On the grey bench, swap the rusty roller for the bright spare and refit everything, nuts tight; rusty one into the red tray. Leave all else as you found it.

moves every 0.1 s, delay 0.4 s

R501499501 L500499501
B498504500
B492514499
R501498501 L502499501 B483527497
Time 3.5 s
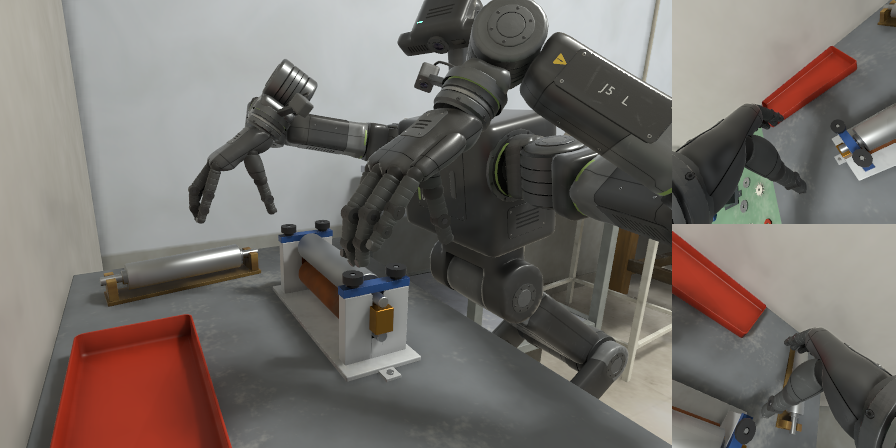C516 R463546427500600500409500458096t515488623i521606624m504606625r487607622l472604602e464515512 L521537361500600500591500542096t515512623i521394624m504394625r487393622l472396602e603530343

B475539496
B471548495
B469552495
B469551495
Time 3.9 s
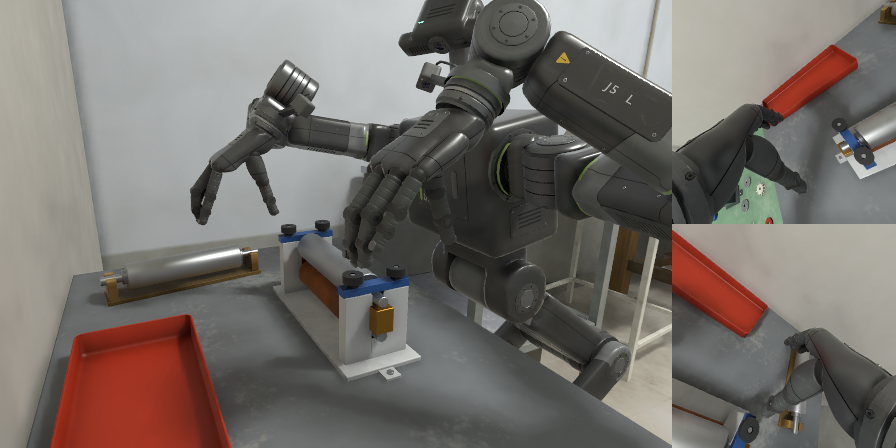C516 R465546426501600500409501458096t515488623i521606624m504606625r487607622l472604602e466515511 L522538360501600500591499541096t515512623i521394624m504394625r487393622l472396602e605530342

B473544496
B479535496
B487522497
hold
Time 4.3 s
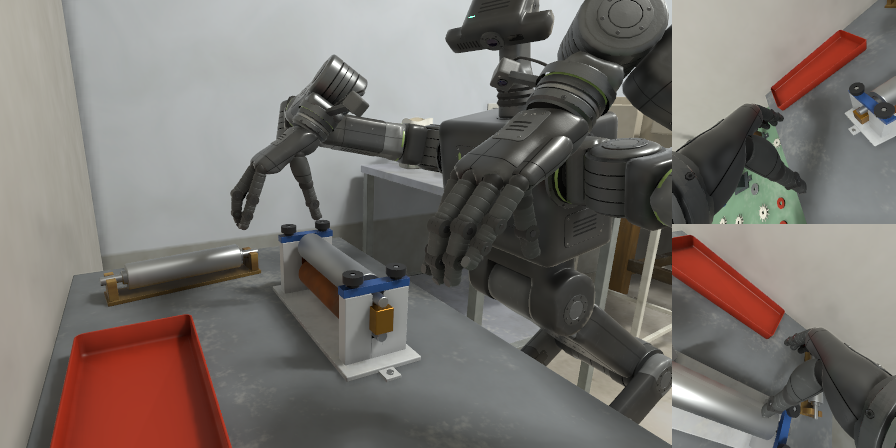C516 R485545414500600500409500459096t515488623i521606624m504606625r487607622l472604602e484515500 L541537347500600500592500540096t515512623i521394624m504394625r487393622l472396602e621530330

L497498503
hold
hold
hold
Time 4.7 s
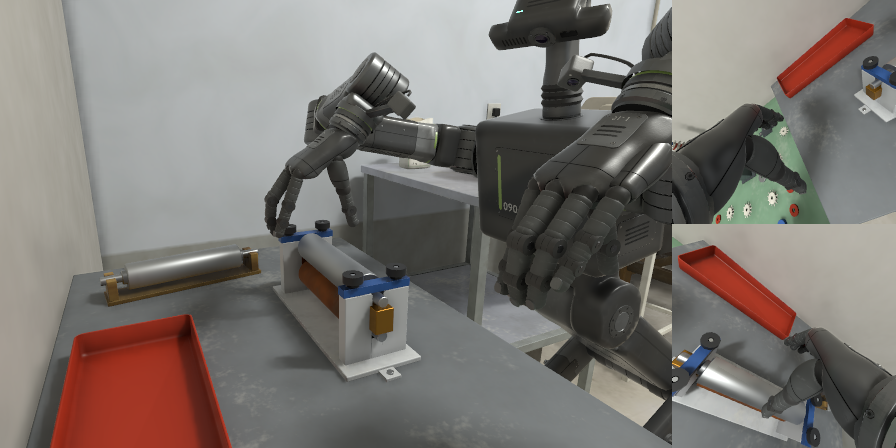C516 R497545406500600501408500460096t515488623i521606624m504606625r487607622l472604602e499515492 L553538339500600501592500539096t515512623i521394624m504394625r487393622l472396602e633530319

hold
hold
hold
hold
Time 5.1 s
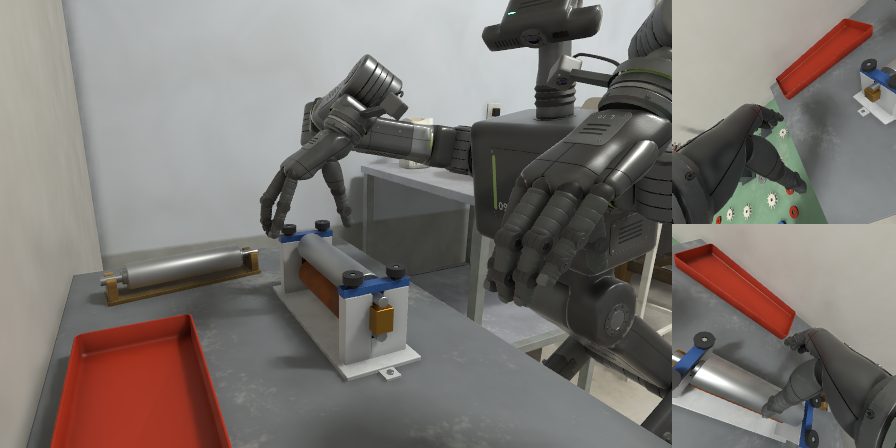C516 R495546407501600500408501460096t515488623i521606624m504606625r487607622l472604602e499515492 L551537340501600500592499539096t515512623i521394624m504394625r487393622l472396602e633530319

hold
Li501500500r500513502l500503502
Li502500500m501500500r500546492l502524507
L501499501i502500500m502500500r502561468l506556494
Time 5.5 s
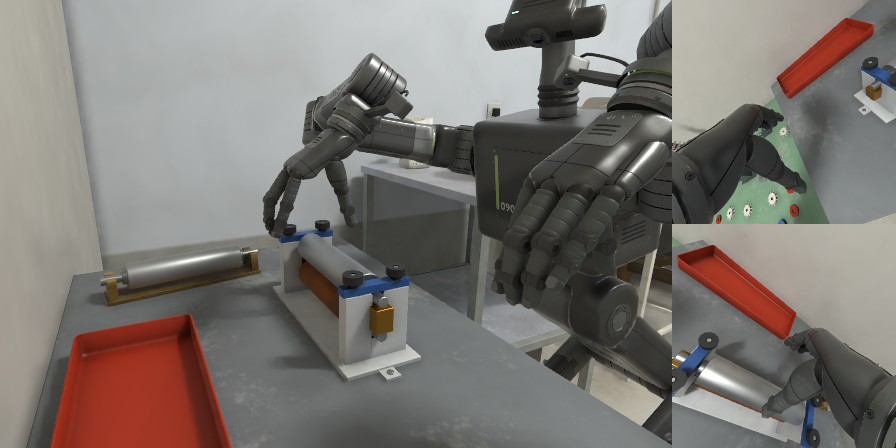C516 R496546407500600500408500460096t515488623i521606624m504606625r487607622l472604602e499515492 L552537340500600500592499539096t515512623i521394624m504394625r487393622l472396602e634530319

R501499501 Lr503549450l507561465
Lr502520455l504537454
Lr501504476l501509465
Ll500500488
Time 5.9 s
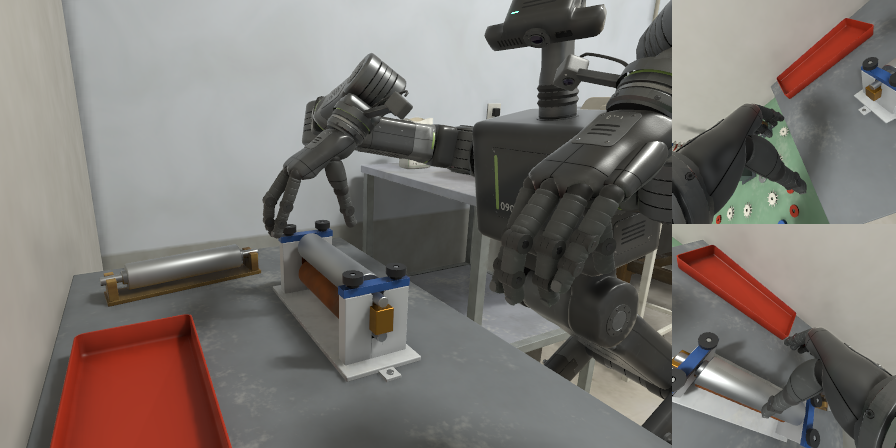C516 R496546407500600500408500460096t515488623i521606624m504606625r487607622l472604602e499515492 L552537340500600500592499539096t515512623i522395624m505394625r487426619l473412608e634530319

Lr500500498l501500498
Lr500500498l501500498
Ri501500500r500487501l500497502 Ll500499497
Ri502500500m501500500r500460494l502476507
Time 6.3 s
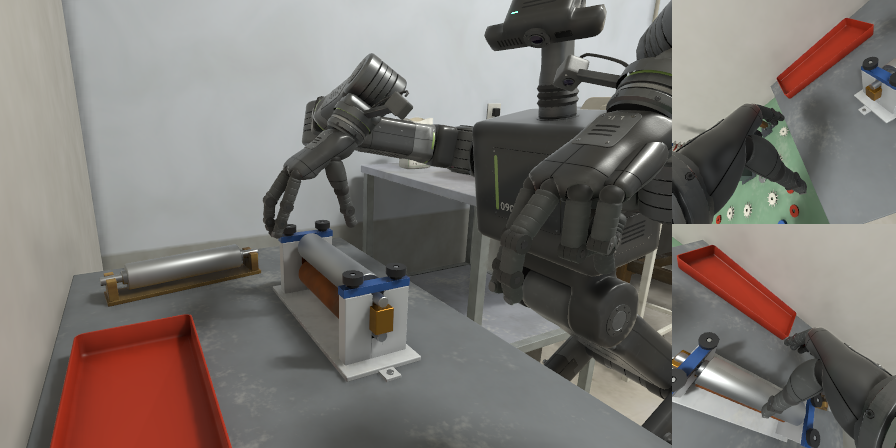C516 R496546407500600500408500460096t515488623i521606624m504606625r487607622l472604602e499515492 L552538340500600500592499539096t515512623i523394624m506394625r490460569l478462565e634530319

Ri502500500m502500500r502439468l506444494
Rm502500500r503450451l507439465
Rr502476453l504463454
Rr501496474l501491465 Ll501500500
Rr500500491l500500488
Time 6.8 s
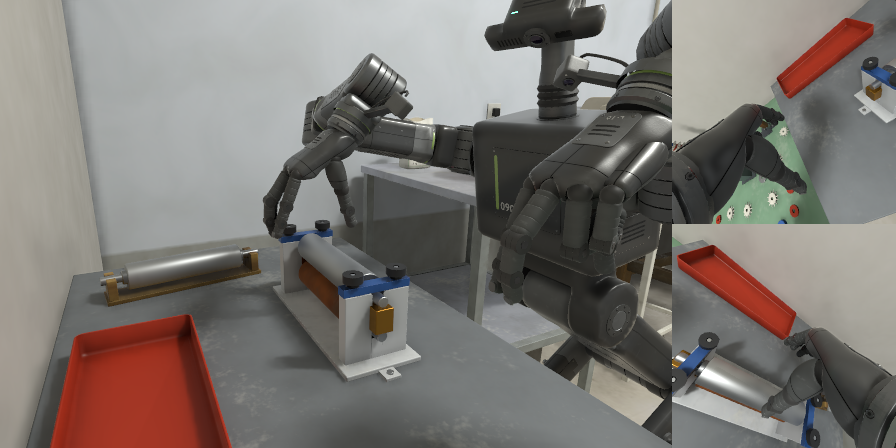C516 R496546407500600500408500460096t515488623i522605624m504606625r487598622l472602604e499515492 L552538340500600500592499539096t515512623i523394624m506394625r490460566l478461560e634530319

Rl501500498
Rl501500498 L497499503500501500500
Rl500501497 L487499509501505501500
L472501519503510501500e473500498
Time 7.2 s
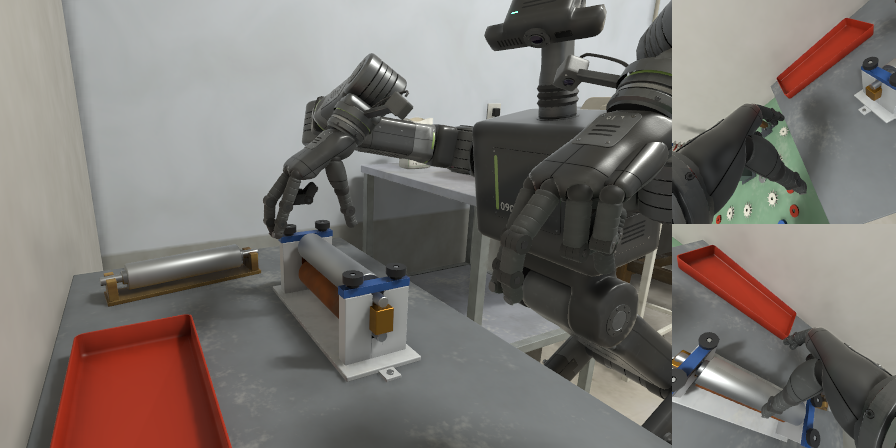C516 R496546407500600500408500460096t515488623i523606624m506606625r490540568l478538565e499515492 L552538340500600500592499539096t515512623i523394624m506394625r490460566l478461560e634530319

Rl500501499 L457502530504516501500e461497498
L450501539504519501500e453493500
L451501543502519501500e452491503
L459500539501516502500e459490505
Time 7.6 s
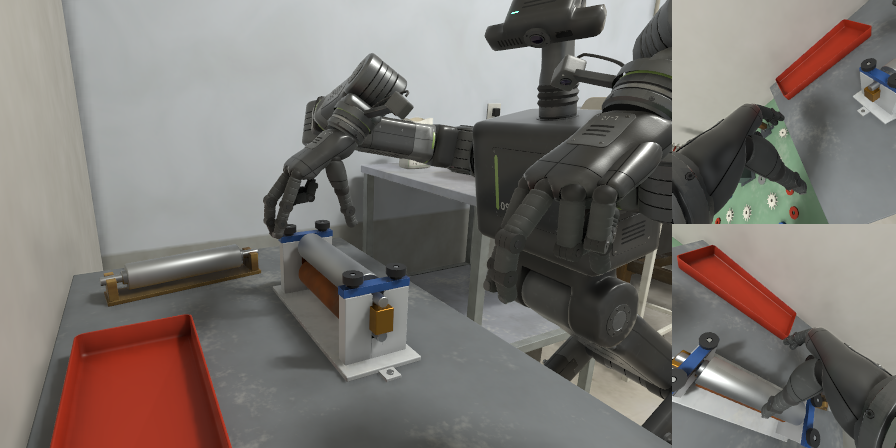C516 R496545407500600500408500460096t515488623i523606624m506606625r490540567l479538561e499515492 L550538341500600501593500537096t515512623i523394624m506394625r490460566l479461560e632531319

L472499529500511502500e471492505
L487499515500505501500e485496503
hold
hold
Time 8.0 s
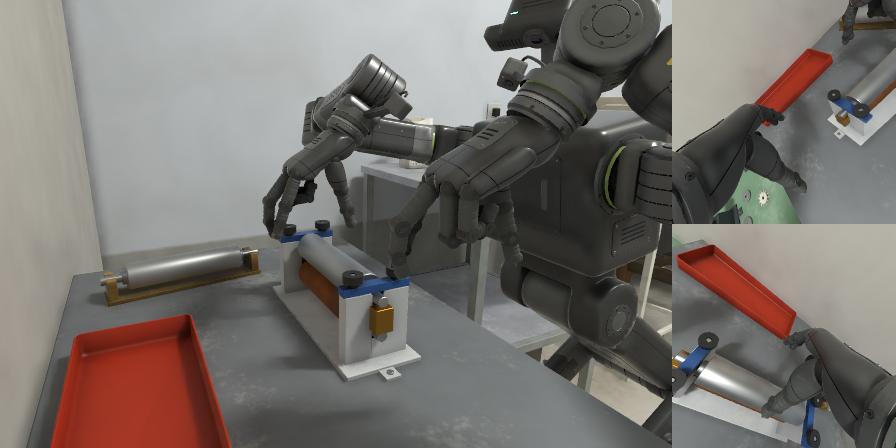C516 R496546407500600500408500460096t515488623i523606624m506606625r490540567l478539560e499515492 L531539355501600506599499514096t515512623i523394624m506394625r490460566l479461560e614529319

L501499501
hold
hold
hold
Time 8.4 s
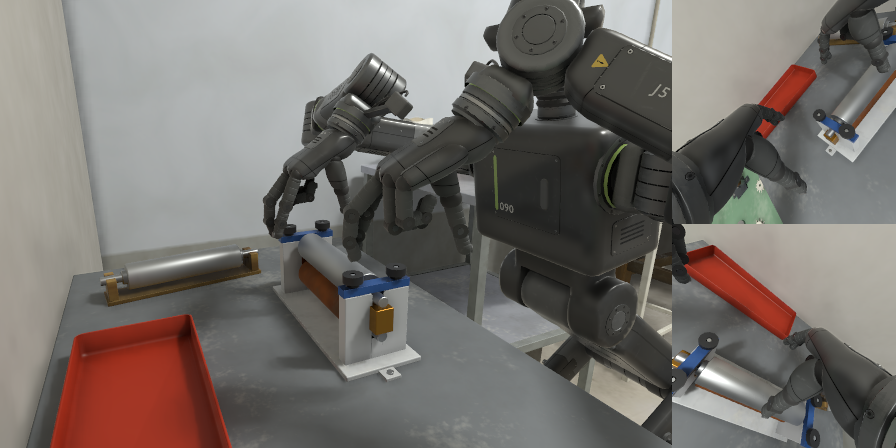C516 R496545407500600500408500460096t515488623i523606624m506606625r490540567l478539560e499515491 L523539362500600506600500503096t515512623i523394624m506394625r490460566l479461560e606526321

L501498503
hold
hold
hold
R499498504500503500500t500503501i500494501m500497500 L499499504500504500500t500497501i500506501m500503500
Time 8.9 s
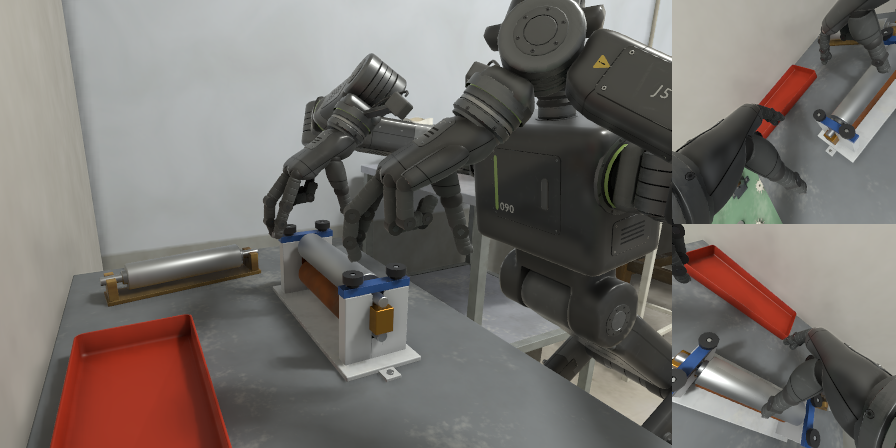C516 R496546407500600500408500460096t515488623i523606624m506606625r490540567l478539560e499515492 L523539362500600506600500504096t515512623i523394624m506394625r490460566l479461560e606526321

R498498507500506500500t500509501i500488501m500491500 L496499507499508500500t500491501i500512501m500509500
R496497512500512500500t500512501i501486501m500488500e501493502 L490500513499514501500t500488501i501514501m500512500
R494497516500518500500t500511500i501488500m500488500e503483504 L485501519498520501500t500489500i501512500m500512500
R491496521500524500500t500511500i500489500m500488500e505474507 L482503524498525501500t500489500i500511500m500512500
R490495524500527500500t500513500i500489500m500488500e507471506 L481504525498528501500t500487500i500511500m500512500
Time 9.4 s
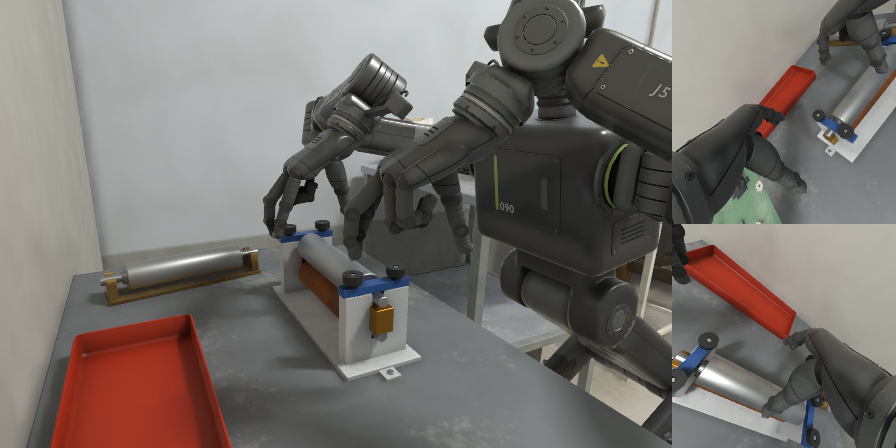C516 R496545407500600500408500462096t515488623i523604625m506606625r490540567l478539560e499515492 L523539363500600506600500502096t515512623i523396625m506394625r490460566l479461560e606526321

R490495525500528500500t500514500i500489500m500488500e508471504 L481506524498530501500t500486500i500512500m500512500
R490495525500528501500t500512500i500489500m500488500e510470505 L482507523498530501500t500488500i500511500m500512500
R489496525500529501500t500510500i500495500m500490500e511472502 L486510519498528501500t500490500i500505500m500507500
R489496525500529500500t500502500i500496500m500495500e511475500 L490511514499524501500t500498500i500503500m500505500
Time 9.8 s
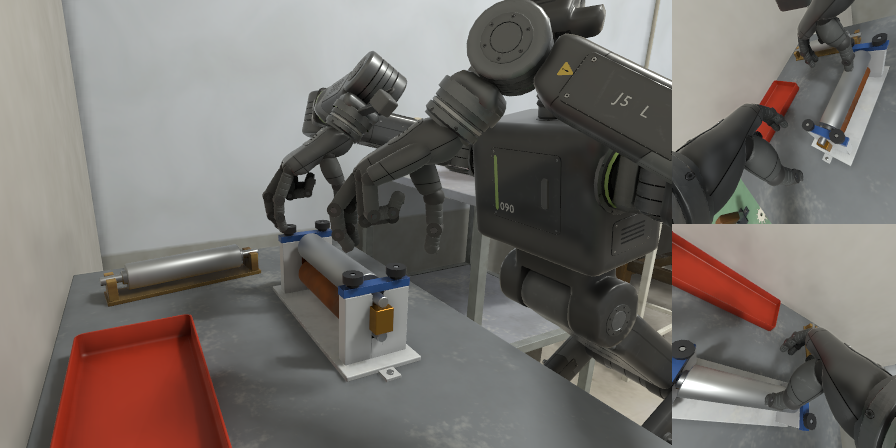C516 R494545411500600500402501480075t515501624i524588626m506593625r490540567l478539560e501509493 L519539368500600504598501480075t515499624i524412626m506408625r490460566l479461560e599527323

R491496524500528500500t500502500m500497500e511477499 L495510507499516501500t500498500m500503500
R491497523500529500500t500502499i500497499m500498499r500500499e512477498 L499509503499509500500t500497499i500504499
R492499521500529500500t501514497i499493498m500493498r500500497l501500498e513478494 L501504502t501484497i499509498m500508498r500499498l500500498
R493502519500528500500t500501500i500499500m500499500r500500499l501500500e512482491 L501502501500501500500t500499500i500501500m500501500r500499500l500499500
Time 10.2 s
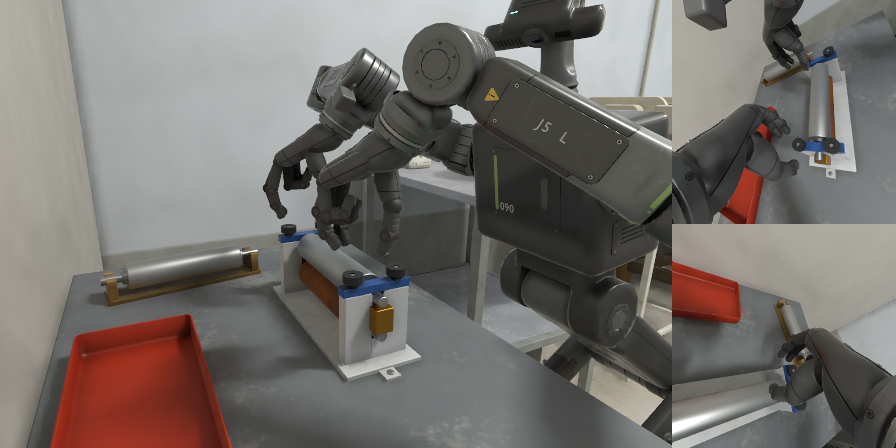C516 R489543423500600500403500525042t515518624i524574626m506576625r490540567l478539560e504497495 L511543378500600501579500439042t515482624i524426626m506424625r490460566l479461560e588530327

R495506514500525500500i500503501m500502501r500500501e512484489 L500500501i500497501r500500501l500500501
R496508510500521500500l500500501e511487487 Ll500500501
R498507506500514500500e506494489
R500507503500508500500 Li500499500
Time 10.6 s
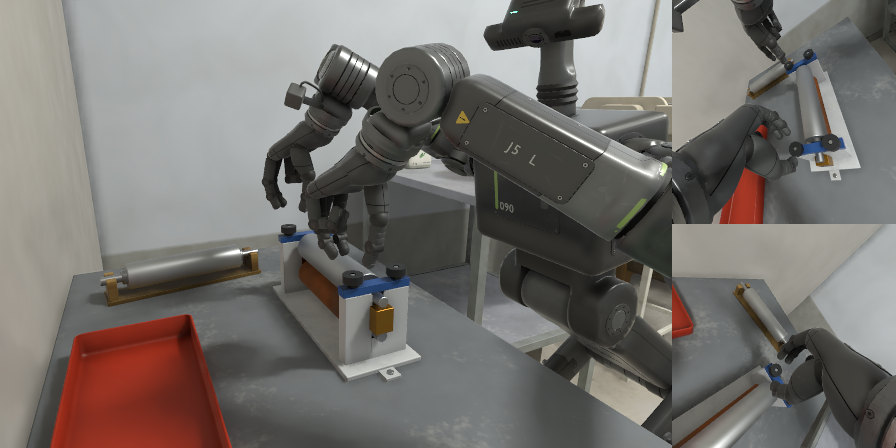C516 R485543432500600500421500561033t515523623i524570625m506571624r490540566l479539559e509487495 L509547380500600500568500427032t515476623i524431625m506428625r490460565l479461559e585532328

hold
R500502501
R500500501500500500500
hold
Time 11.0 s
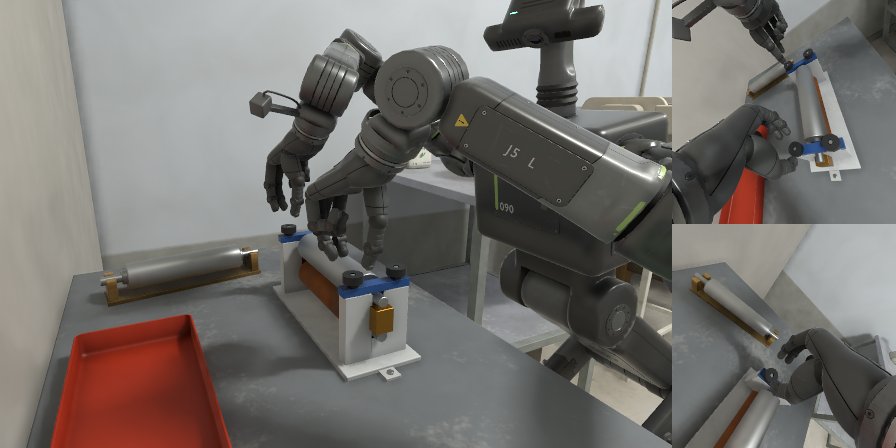C516 R483545436500600500441500581037t515521624i524572626m506573625r490540566l479539560e513482491 L509547380500600500568500427036t515479624i524428626m506428625r490460566l479461560e585533328

hold
hold
hold
hold
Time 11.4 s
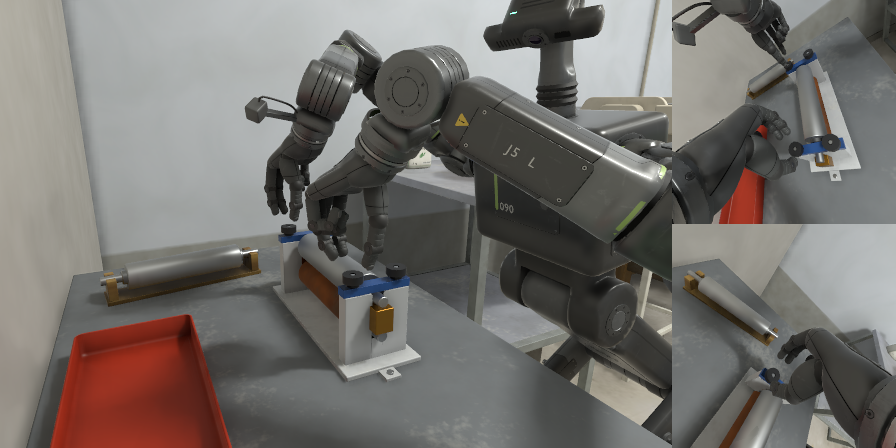C516 R483547436500600500445500584037t515521624i524573626m506573625r490540566l479539560e513483490 L509547380500600500568500427037t515479624i524428626m506428625r490460566l479461560e585533328

R501498502
hold
R501498502
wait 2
R502502500 L501502501
R502506499 L501506502
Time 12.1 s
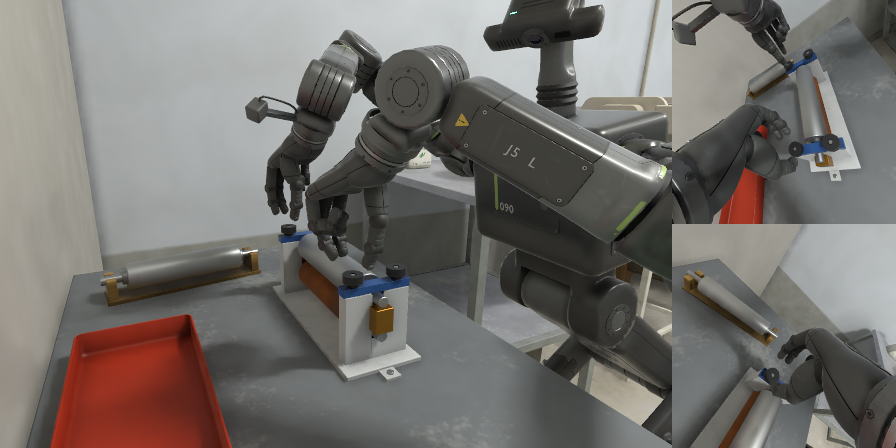C516 R483547436500600500445500584037t515521624i524573626m506573625r490540566l479539560e513483490 L509547380500600500568500427037t515479624i524428626m506428625r490460566l479461560e585533328

R502511499 L501511502
R501514500 L501513501
R501513501 L501512501
R501510501 L501509501
L500504501
